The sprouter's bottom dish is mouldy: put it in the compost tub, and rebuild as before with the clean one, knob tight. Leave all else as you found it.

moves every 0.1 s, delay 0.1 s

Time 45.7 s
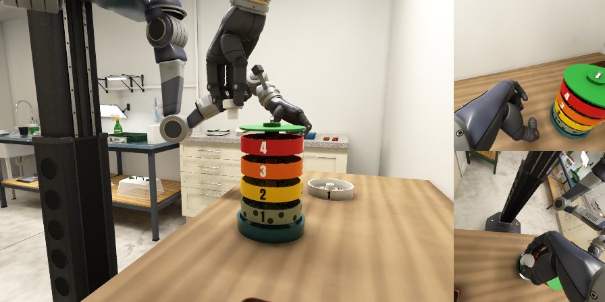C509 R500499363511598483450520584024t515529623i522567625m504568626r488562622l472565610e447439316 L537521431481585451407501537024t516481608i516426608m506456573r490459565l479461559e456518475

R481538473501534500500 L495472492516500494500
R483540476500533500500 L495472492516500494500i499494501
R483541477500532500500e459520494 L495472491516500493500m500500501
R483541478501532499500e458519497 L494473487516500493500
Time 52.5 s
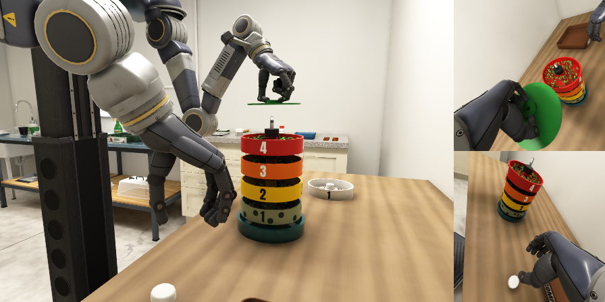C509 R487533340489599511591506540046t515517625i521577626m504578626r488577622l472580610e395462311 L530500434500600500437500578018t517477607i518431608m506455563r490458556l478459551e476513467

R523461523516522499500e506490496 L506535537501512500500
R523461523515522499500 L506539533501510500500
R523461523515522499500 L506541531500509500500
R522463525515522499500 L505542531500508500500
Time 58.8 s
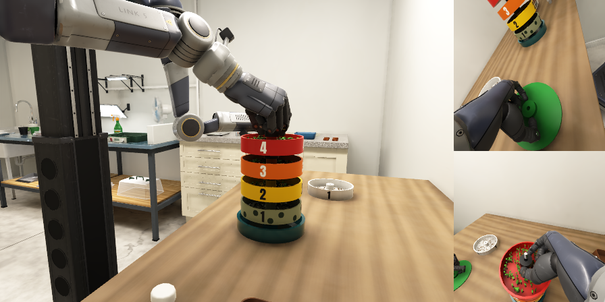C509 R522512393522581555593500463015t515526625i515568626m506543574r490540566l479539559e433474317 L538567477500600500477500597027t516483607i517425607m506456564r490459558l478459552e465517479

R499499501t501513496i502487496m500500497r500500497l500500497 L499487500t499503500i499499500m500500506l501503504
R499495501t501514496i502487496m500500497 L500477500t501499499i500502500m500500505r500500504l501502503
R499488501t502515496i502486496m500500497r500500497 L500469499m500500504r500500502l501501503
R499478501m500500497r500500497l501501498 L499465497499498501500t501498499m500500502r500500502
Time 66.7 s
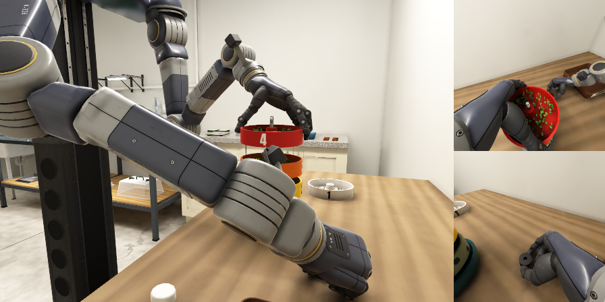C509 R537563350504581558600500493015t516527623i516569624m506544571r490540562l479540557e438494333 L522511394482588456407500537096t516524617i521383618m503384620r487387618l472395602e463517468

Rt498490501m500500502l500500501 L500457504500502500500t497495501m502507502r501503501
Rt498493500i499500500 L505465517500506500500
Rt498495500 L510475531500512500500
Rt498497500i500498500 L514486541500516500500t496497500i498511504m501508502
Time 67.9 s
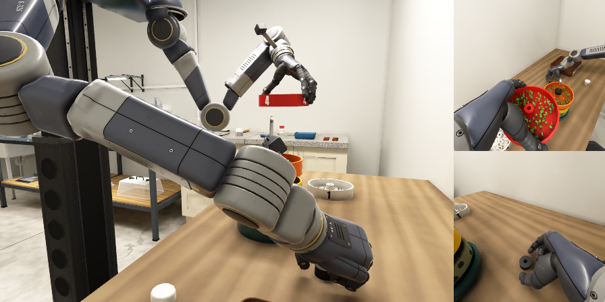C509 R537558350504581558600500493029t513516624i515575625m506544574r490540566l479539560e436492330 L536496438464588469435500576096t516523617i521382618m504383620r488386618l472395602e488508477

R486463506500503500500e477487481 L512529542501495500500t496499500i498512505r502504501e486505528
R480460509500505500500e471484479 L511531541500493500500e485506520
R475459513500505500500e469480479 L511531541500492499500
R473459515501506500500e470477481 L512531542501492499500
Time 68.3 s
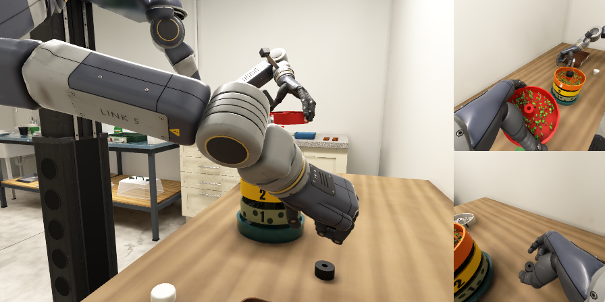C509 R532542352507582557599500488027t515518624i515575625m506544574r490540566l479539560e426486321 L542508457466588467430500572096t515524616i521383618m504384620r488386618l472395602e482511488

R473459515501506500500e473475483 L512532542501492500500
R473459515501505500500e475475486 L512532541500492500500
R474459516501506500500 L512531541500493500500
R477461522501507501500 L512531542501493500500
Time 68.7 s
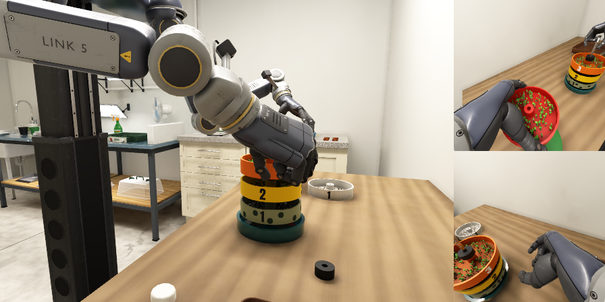C509 R520524358513581557598499479027t515518624i515575625m506544574r490540566l479539560e413475314 L547523475470588463422500563096t514524616i521383618m504384620r488386618l472395602e479512492

R482466529501507501500 L512531541501492499500t499498500
R494477536501506500500 L512531541501492499500
R504488541501506500500 L512531541500493500500
R510496539501505500500 L511528537500493500500
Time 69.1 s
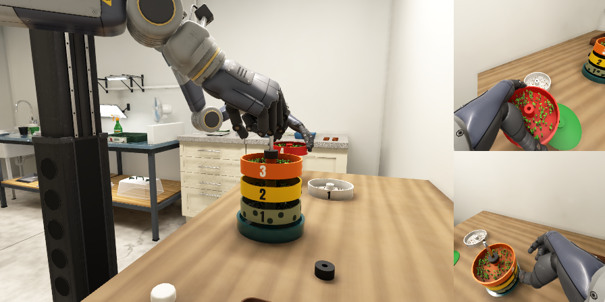C509 R514510370518581555595500469027t515518624i515575625m506544574r490540566l479539560e409471312 L553537494475588460415500553096t515524616i521383618m504384620r488387618l472395602e480510496

R511501533500504500500 L509523531501494499500
R508503523500503500500e523513509 L505516521501496499500
R504502513 L502509512501498500500
R500501505500501500500 L500503505501499500500
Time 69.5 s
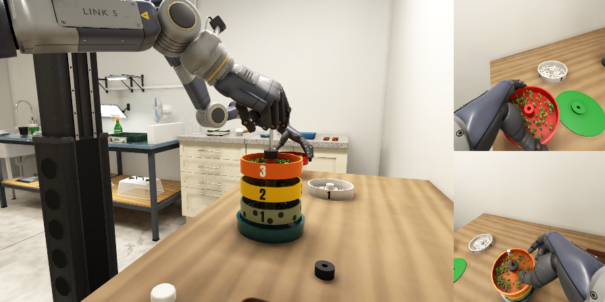C509 R518510384522581554593500463027t515518624i515575625m506544574r490540566l479539560e421480317 L557548507478588458411500546096t516524616i521383618m504384620r489387618l472395602e483507501

hold
hold
R499499500
hold
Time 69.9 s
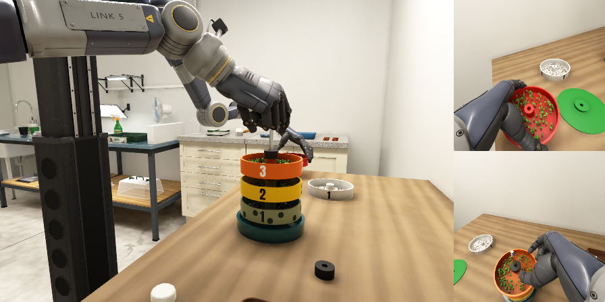C509 R519510386522581554593500462027t515518624i515575625m506544574r490540566l479539560e422481318 L558549509479588458411500545096t516524616i521383618m504384620r489387618l472395602e484507502

hold
L499498499
R498500499 L499498498i498510504m502508502r500504501
hold
hold
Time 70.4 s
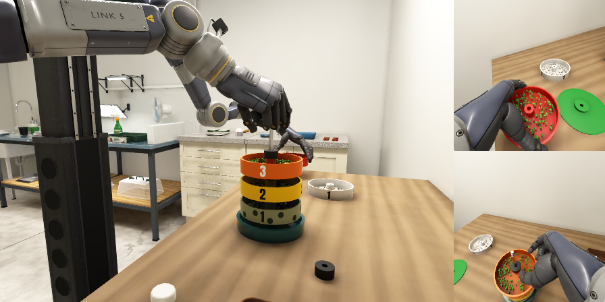C509 R519510386522581554593500462027t515518624i515575625m506544574r490540566l479539560e422481318 L558549508478588458411500545096t516524616i521383618m504384620r488387618l472395602e484507502

R499500500
hold
R499501501 L499501500
R500504504 L498505500
R502508508 L498511500
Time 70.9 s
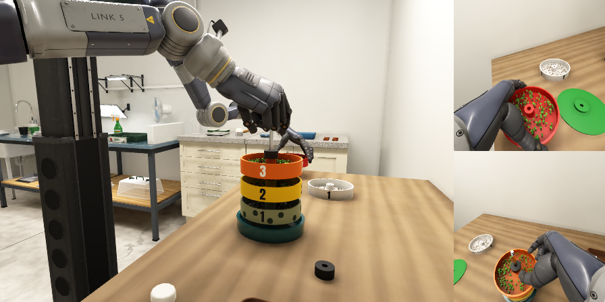C509 R519511386522581554593500462027t515518624i515575625m506544574r490540566l479539560e422481318 L558550508479588458411500545096t516524616i521383618m504384620r488387618l472395602e484507502

R503512512 L499517500
R504514513 L500519500
R503514511 L499517499
R502513508 L499513499
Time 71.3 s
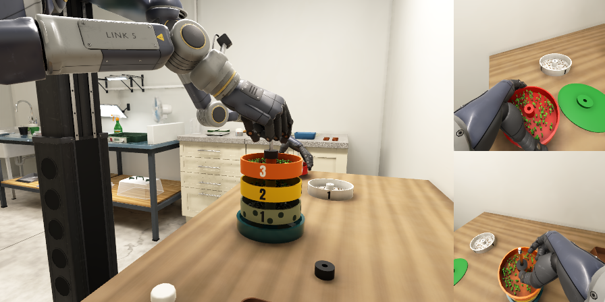C509 R521516391522581554593500462027t515518624i515575625m506544574r490540566l479539560e425486322 L558558508478588458411500545096t516524616i521383618m504384620r488387618l472395602e484507502

R500512506 L498508500
R500511503 L499503500
R499508502
R499505501e500500500
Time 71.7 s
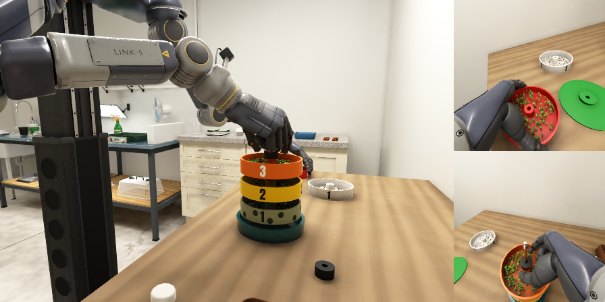C509 R522522394522581554593500462027t515518624i515575625m506544574r490540566l479539560e426490325 L558561508479588458411500545096t516524615i521383618m504384620r488387618l472395602e484507502

hold
hold
R499500499
L498500500
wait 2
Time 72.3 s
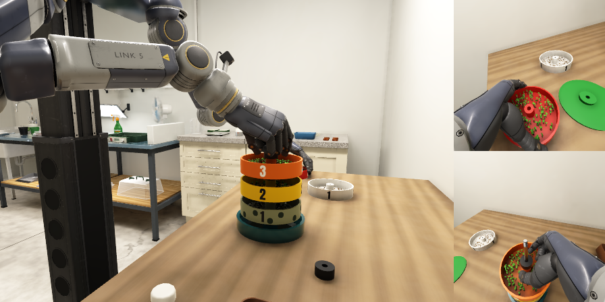C509 R522523394522581554593500462027t515518624i515575625m506544574r490540566l479539560e426490325 L558561508479588458411500545096t516524616i521383618m504384620r488387618l472395602e484507502

hold
R499500500t500505500i500496500 Lt499499501i499505502m501504501r500502501
R499502500 L499500499t501500500i500500501m500500501r499500500
Ri500495500 Lt499502499i500499499m500499499r500498499l500499499
Rt500504500i500496500 Lt496503498i500498498m500498498r500497498l500497498
Rt500504500i500496500 Lt497504497i499498497m500497496r500496497l500495497
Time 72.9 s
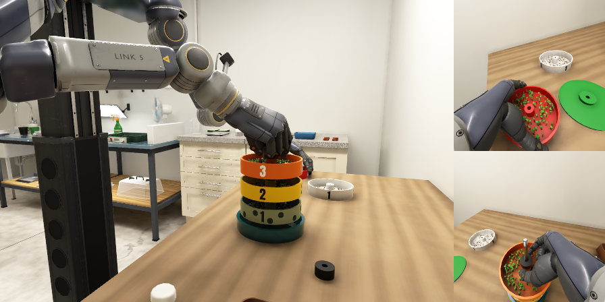C509 R522523394522581554593500462021t515522624i515572625m506544574r490540566l479539560e425490325 L558561508479588458411500545096t517525615i522379617m504382620r488386617l472395602e484507502

Rt500504500i500496500 Lt500507494i499496494m500491492r500491493l500489491
Rt500504500i500495500 Lt502509491i499487485m500488489r500487490l499486487
Rt500504500i500495500 Lt501507493i500486485m500490492r500488491
Rt500503499i500497499 L499497500t500503497i500493493r500492494
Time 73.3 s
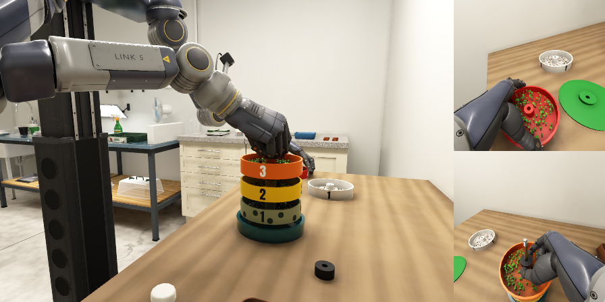C509 R522524394522581554593500462016t515525624i515568625m506544574r490540566l479539560e425490325 L558561508479588458411500545096t515533609i521376613m504375612r488377611l472385595e484507502

R498499500t500509498i501492498m500500497r500500498l500500498 L499493500l499496495
R498495500t501514496i502487496r500500497l501500497 L499486500i500503504l499496495
R499488500m500500497 L498477499i500502502
R499478500t501514496i502486496m500500497r500500497l501501497 L498469496
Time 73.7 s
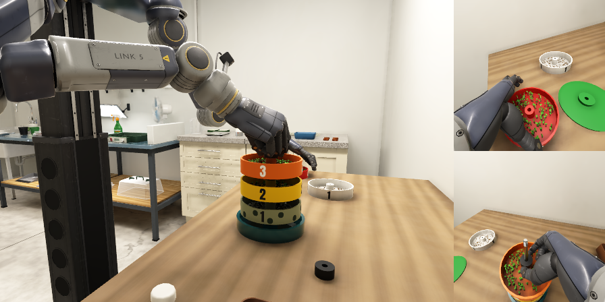C509 R522523394522581554593500462014t515527624i515567625m506544572r490540564l479539558e425490325 L558558508479588458411500545096t515536606i521369606m504369608r488369605l471379588e484507502

R499469500m500500497r500500497e511485491 L497465491
R499462500m500500497l500500498e514480489 L492468478499499500500
R499459499t501509498i501490498m500500497r500500497l500500498e515479490 L488475464
R498458498500499500500t501508498i501492498m500500497l500500498e513478490 L486480455500499500500
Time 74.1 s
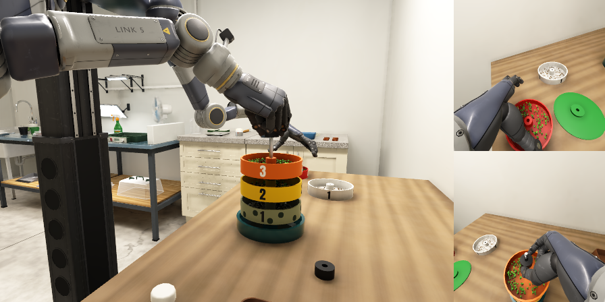C509 R522510394522581554593500462013t515527624i515566625m507544569r490540561l479540555e430484322 L556545503479588458410500545096t515536606i521370607m504369608r488369605l470377585e481509498

R498460493500497500500t501506499i501493499m500500497r500501497l500501498e508476489 L485483452500499500500
R498471478500492500500i501494499m500500497l500501498e491475484 L484484452499499500500
R498484462500488500500m500501498e474478482 L484485452499498500500
R497495453501486500500t501508499i501492498r499501499l500501499 L485484452
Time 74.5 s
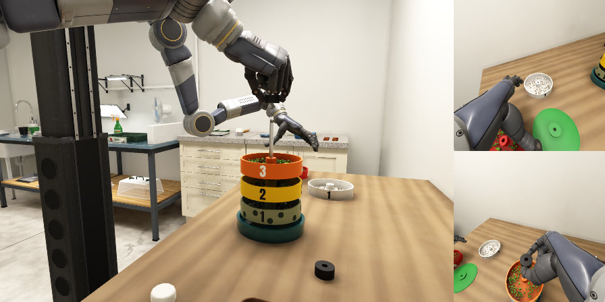C509 R521494389518581555595500468014t515527624i515567626m507544565r490541558l479540553e432474316 L550537483480588458410500543096t515536606i521370607m504369608r488369605l470377585e471515489

R497504451501485499500t501506499i501493498 L485484452500499500500
R497518457500486499500m500500501r500501500l500500501 L485485452500499500500
R498531467500489500500t501508498i501492498r500501500 L485485453499499500500
R498541478500493500500t501510498i501491498m500500499l501500500e491521509 L486484454499499500500
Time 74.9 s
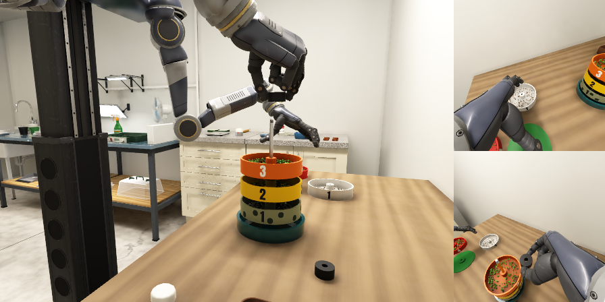C509 R520496369507581558599500489015t515526624i515567625m507545564r490542557l478541552e419472313 L544530461481589458409500541096t515536606i521370607m504369608r488369605l470377585e462517483

R498547486500496500500t501511497i501490497r500501499l500501499e493522511 L486484454499498500500
R499549490t502512497i502488497e495523512 L485485453
R498549491499498500500t501513497i502487497e497523513 L484486453500499500500
R498548491t501514496i502486496e499521514 L484488453500499500500
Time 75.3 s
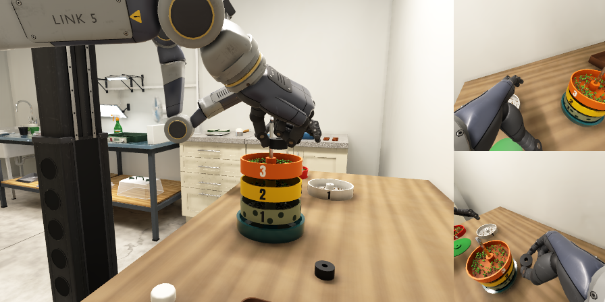C509 R520516361502580559600500496014t515527624i515566625m507545563r490543557l478542552e416482317 L538523440482588457408500539096t515536606i521370607m504369608r488369605l470377585e458518481

R499548491499499499500e501520514 L484490454
R499548491499499500500e503519515 L483494455
R499547491500498500500r500500499e506517515 L483497457499499500500
R499541492 L484499461
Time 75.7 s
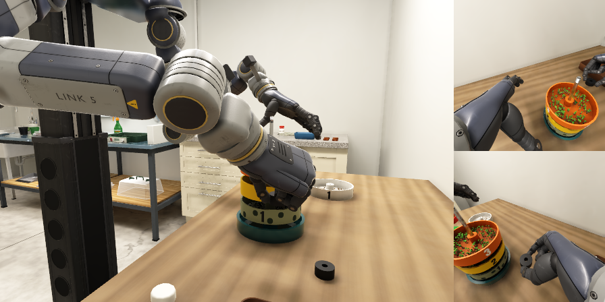C509 R520538356501581559600500498014t515527624i515566625m507545563r490543556l478542551e416491324 L531519418482588457407500538096t515536606i521370607m504369608r488369605l470377585e459518480

R499534493499499500500 L485501467
R499523496 L489500476
R499514498 L493500486
R499505499t501511497i502489497m500500499 L496500495
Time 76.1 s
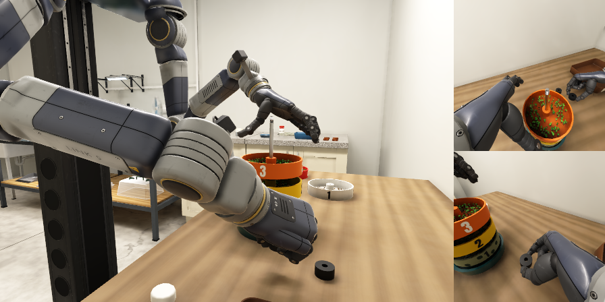C509 R520554353500581559600500500014t515527624i515566625m507545563r490543556l478542551e418496329 L525519403483588456407500537096t515536606i521370607m504369608r488369605l470377585e460518479

Rt500507499i501493499
R499499501t500506499i501494499m500500501r500500501
Rl501499501
Rm500500502
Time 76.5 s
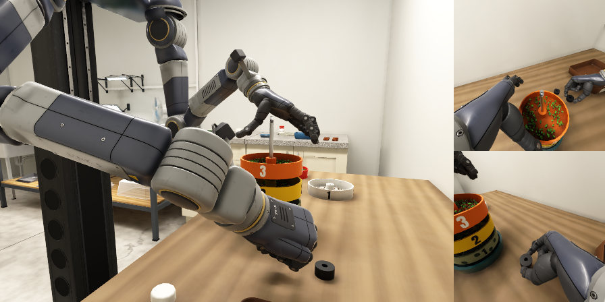C509 R519555352500581559600500500014t515527624i515567626m507545563r490543556l478542551e419497330 L525519402483588456407500537096t515536606i521370607m504369608r488369605l470377585e461518479

Rr500500501
L500500502
R500498502
L499500502
hold
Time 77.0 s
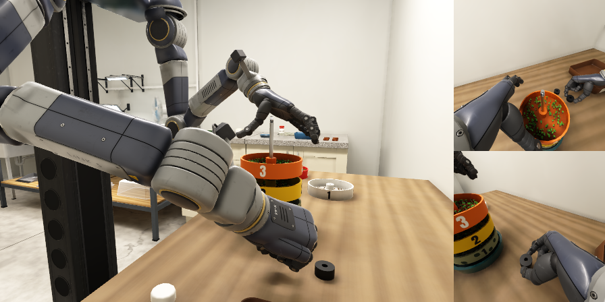C509 R520555353500581559600500500015t515527624i515567626m507545564r490542557l479541552e419497330 L525519402483588456407500537096t515536606i521370607m504369608r488369605l470377585e461518479

hold
hold
R499504501 L498501496
R499510501 L495502491
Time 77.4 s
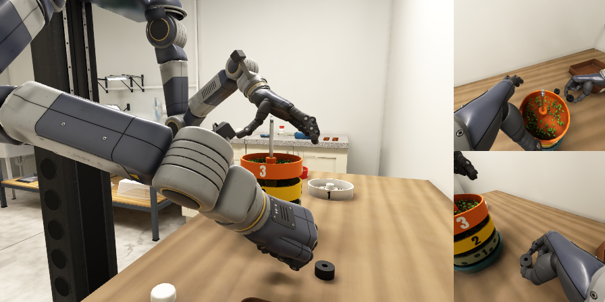C509 R520555353500581559600500500015t515527624i515567626m507545564r490542557l479541552e419497330 L525520402483588456407500537096t515536606i521370607m504369608r488369605l470377585e460518479

R500514501 L493505486
R500515501 L493508485
R499513501 L494513488
R499508501 L496516494
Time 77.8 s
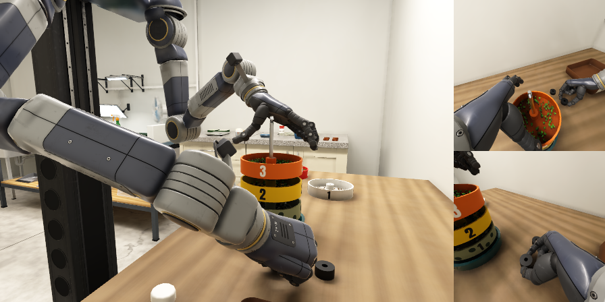C509 R520562353500581559600500500015t515527624i515567626m507545564r490542557l479541552e420499332 L522523395483588456407500537096t515536606i521370607m504369608r488369605l470377585e461517478

L497514498
R499501501i501493498m500500501 L499511500
Rt500508498i501491498m499500500
Rt500510498i501490498m500500499r499500499l500500499 L500502501
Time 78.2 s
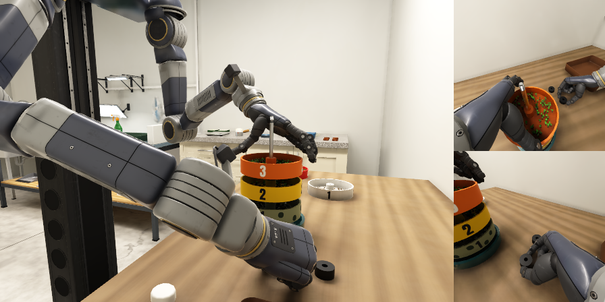C509 R520563353500581559600500500014t516526624i515567625m507545565r490542557l479541552e421499333 L521529394483588456407500537096t515536606i521370607m504369608r488369605l470377585e458518479

Rt500511497i501489497l500501499
Rt501513497i502488497
Rt501514496i502486496m500500499r500501499
hold
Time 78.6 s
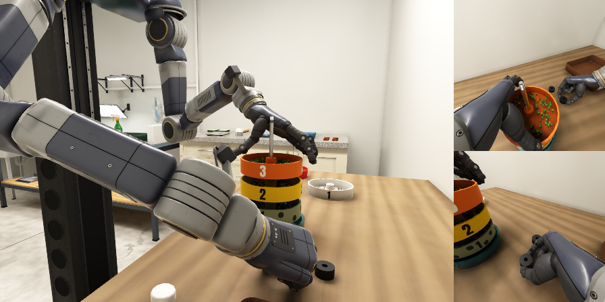C509 R520563353500581559600500500014t516527624i515566625m507545564r490542557l478542551e421499333 L522529394483588456407500537096t515536606i521370607m504369608r488369605l470377585e458518479

Rt500515496i502486496
L499499501
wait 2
Rt500511497i501489497 L500501501t500496504i500504504m500505504r500505504l501504505
Rt500504499i500496499 L500502501t500489509i500512510m500513510r500513510l502511511
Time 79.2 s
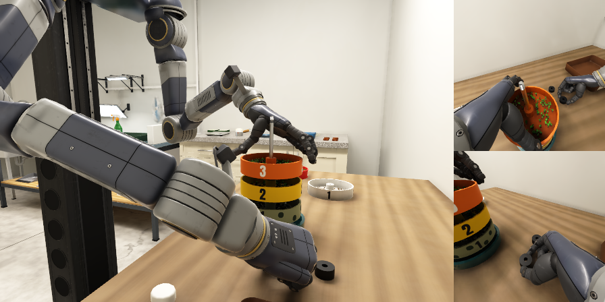C509 R520563353500581559600500500013t516527624i515566625m507545563r490543556l478542551e421499333 L521529394483588456407500537096t515536606i521370607m504369608r488369605l470377585e458518479

Rt500499500i500501500 Lt500488510i500512510m500513510r500513510l502511511
Rt500498500i500502500 Lt500490508i500514510m500512509r500513509l501512510
Rt500497500i500504500 Lt500501501i500514509m500512508r500512508l500511508
Rt500496500i500505500 Lt500503496i500503501m500500499r500505503l500501501
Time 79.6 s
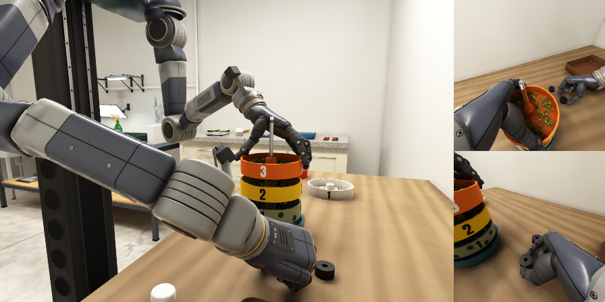C509 R520563353500581559600500500016t516525624i515567625m507545563r490543556l478542551e421499333 L522529394483588456407500537096t515528615i521381617m504382619r488384616l472390599e458518479

Rt499492500i500510500m500499505r500498503l501498502 Lt500498499i499504500
R499500501t499491500i500511500m500498507r500499503l500499503 Lt500494502r500499499
Rt498491500i499510500m500499509r500498507l501498505e501498497 Lt500489506i499504501m500503501r500501500l500501500
Ri499507500r500500504l500499503 Lt499492505i500503502
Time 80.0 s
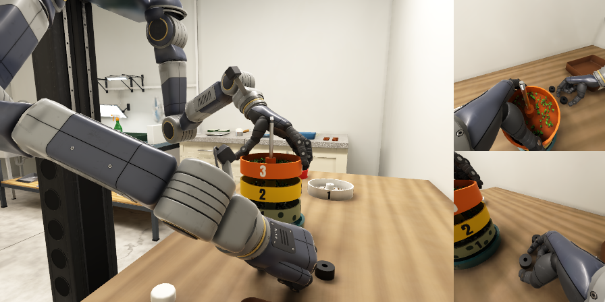C509 R520563353500581559600500500026t516518624i515576625m507543568r490542559l478541553e421499333 L522529394483588456407500537096t516529613i521383617m504382618r488387618l472390599e458518479

Rt498495500m500501504r500500504l500500502 Li500505503r500503501
Rt499499500i500500501m500501503r500499504l500499504 Lt497498501i500508504m500505502r500504501l500501501
Rt499506500i500496500m500500501r500499503l501499503 L500499501i500510504
Rt500512499i501490499m500500498r500499500l501500501 L499497501t497497501i499510504m500506502r500505502
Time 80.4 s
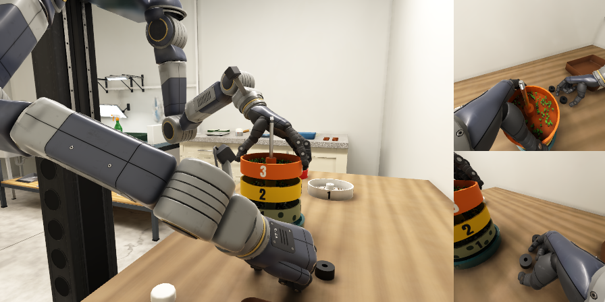C509 R520563353500581559600500500032t516515624i515579625m507544574r490541565l478539558e421499332 L522529394483588456407500537096t516524617i521382617m504383619r488386618l472393600e458518479

Rt500516498i501486498m500500497r500500497l501501497 L499492501
Rt500513498i501488498m500500497 L500486501
Rt499504499i500494499m500500497r500500497 L499475501
Rt499489502i499509502m500500502r500500502l500500502 L499466501t497498500r501506502
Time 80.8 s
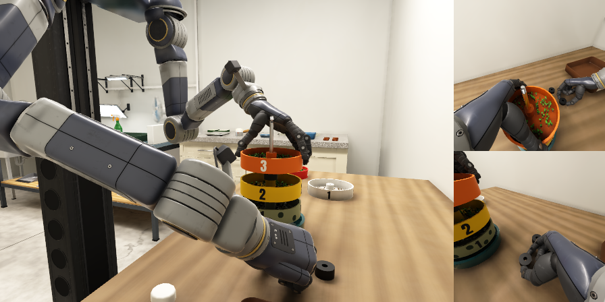C509 R520563353500581559600500500013t516528623i516568624m507544571r490540563l479540556e421499332 L522525394483588456407500537096t516523617i521383617m504383619r487387618l472393601e459518479

Rt498486502i499511502m500499503r500500502l500500502 L499459501
Rt498486502i499512502r500501503 L499457501e534491490
Rt498490500i499508500m500500502r500500502l500500502 L499456500
L501457501500501500500
